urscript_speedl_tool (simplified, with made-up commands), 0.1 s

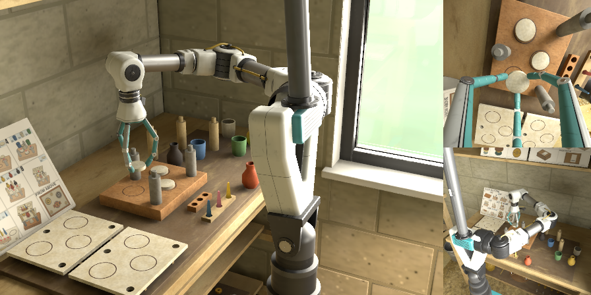R -265 753 1555, 1 100 0, 72 0 -69, 50, tips 0 -31 198, 27 16 199, -27 16 199. Base. Camera 887, -1 41 91, 100 2 0

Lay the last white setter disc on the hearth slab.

speedl(in_tool([-0.004, -0.003, 0.116, 0.00, 0.00, 0.00]), a=5)
rq_move(204)
set_thumb([0.000, 0.000, 0.000])
set_index([0.000, 0.000, 0.000])
set_middle([0.000, 0.000, 0.000])
set_base([0.000, 0.000, 0.00])
